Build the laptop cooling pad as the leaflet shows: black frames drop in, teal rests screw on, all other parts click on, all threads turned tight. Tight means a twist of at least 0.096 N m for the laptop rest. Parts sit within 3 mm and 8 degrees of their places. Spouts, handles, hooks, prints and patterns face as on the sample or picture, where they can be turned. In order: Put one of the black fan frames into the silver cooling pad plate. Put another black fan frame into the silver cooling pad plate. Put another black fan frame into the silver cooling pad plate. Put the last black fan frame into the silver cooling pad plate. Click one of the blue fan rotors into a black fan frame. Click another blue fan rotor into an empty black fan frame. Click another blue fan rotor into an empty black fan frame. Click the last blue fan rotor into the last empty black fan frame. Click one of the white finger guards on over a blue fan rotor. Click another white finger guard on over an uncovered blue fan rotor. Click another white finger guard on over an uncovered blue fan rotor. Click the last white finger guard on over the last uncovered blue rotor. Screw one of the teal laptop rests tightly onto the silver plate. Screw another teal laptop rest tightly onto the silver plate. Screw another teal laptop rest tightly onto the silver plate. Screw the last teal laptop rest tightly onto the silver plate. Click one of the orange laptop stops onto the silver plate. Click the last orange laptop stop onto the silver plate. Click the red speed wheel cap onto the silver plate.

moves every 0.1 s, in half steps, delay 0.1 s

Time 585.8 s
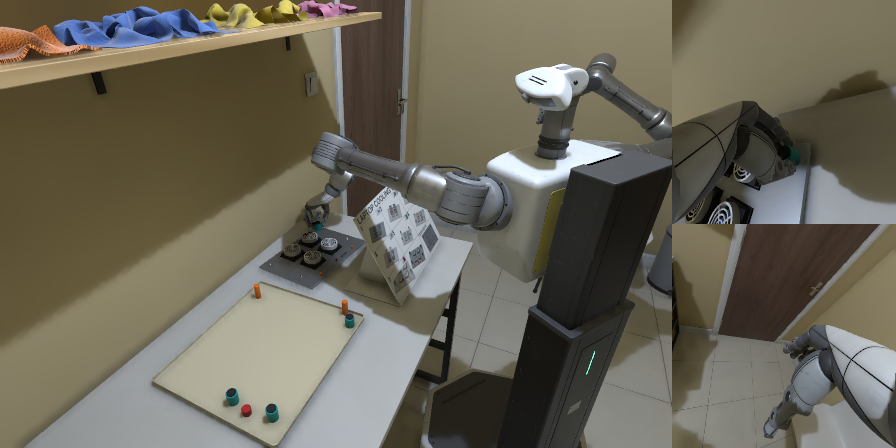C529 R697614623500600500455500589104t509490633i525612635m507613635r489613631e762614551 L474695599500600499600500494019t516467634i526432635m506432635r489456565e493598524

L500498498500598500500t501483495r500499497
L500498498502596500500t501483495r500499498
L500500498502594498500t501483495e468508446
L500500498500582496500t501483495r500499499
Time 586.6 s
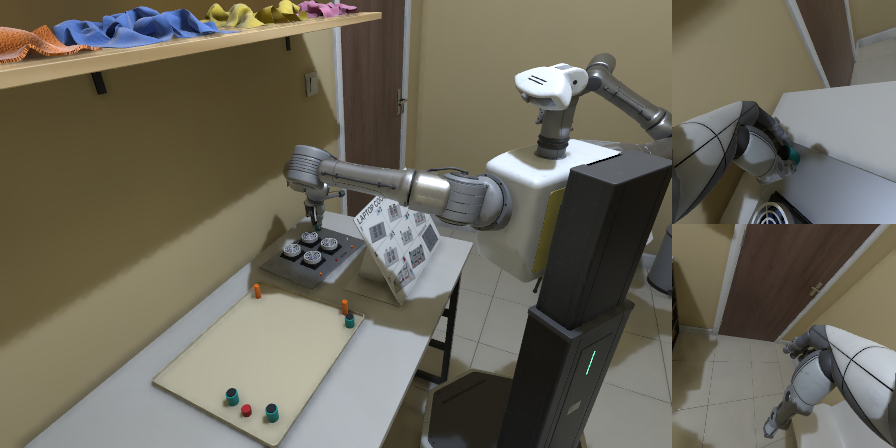C529 R697614623500600500455500589104t509490633i525612635m507613635r489613631e762614551 L474695598499600499529500404019t516467634i525432635m506432635r489454560e478599501

Lt500483495i499508498
Lt500486496i499506498m500506498
Lt500495498i500502499m500502499
Lt500501500i500499500m500499500
hold
L502498498502498500500i500499500m500499500
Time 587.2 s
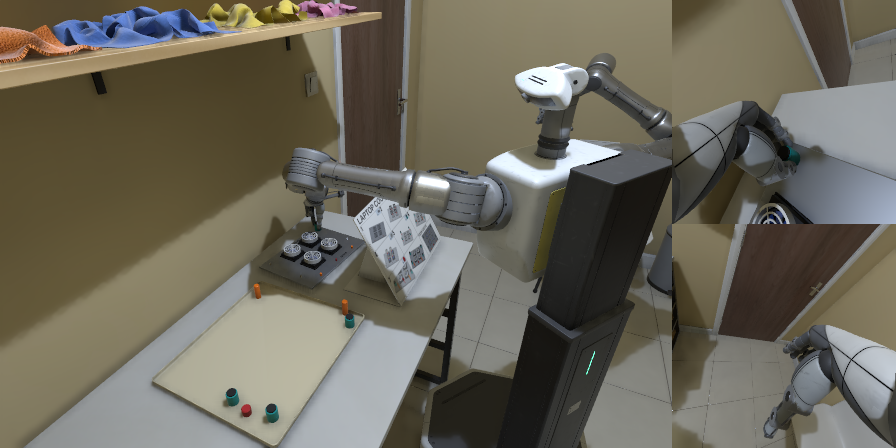C529 R697614623500600500455500589104t509490633i525612635m507613635r489613631e762614551 L474695599500600500528500404021t515469634i526431635m506432635r489454560e478600500

L502500498500478500500t500500499i500499500m500499500
L502500496498454500500t500502500i500497500m500497500
L502498498498432500500t499505500i500495500m500494500r500501503e528470548
L500496500500412502500m501494499r500501506
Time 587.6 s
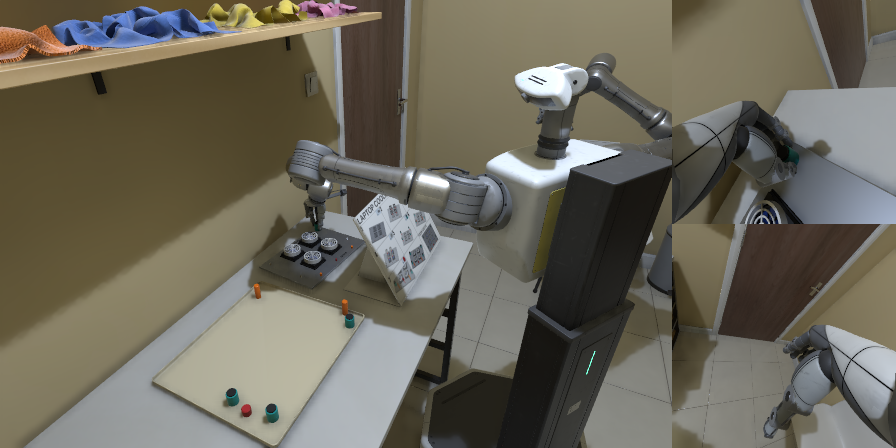C529 R697614623500600500455500589104t509490633i525612635m507613635r489613631e762614551 L475695598501600500544499410024t515470634i526430635m506429636r489454560e481595505

L496496498500400502500t500503500m501497500r500501506
L496496500500396502500r500501506
L498498498498396502500m500501500r500501505
L500498498498396502500m500501500r500501504
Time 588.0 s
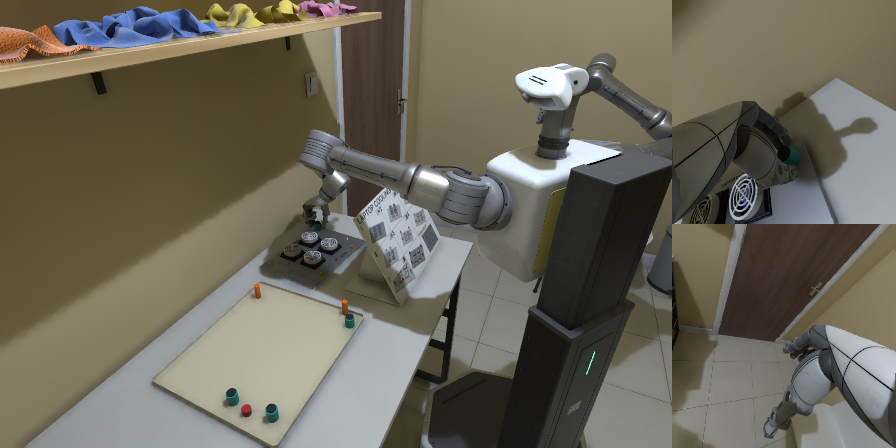C529 R697614623500600500455500589104t509490633i525612635m507613635r489613631e762614551 L474695599501600501592499460033t515474634i526426635m507424635r489455567e488594517

L500500498498396502500
L502500496498396502500
L502498496498406502500r500500501
L502500496498422500500
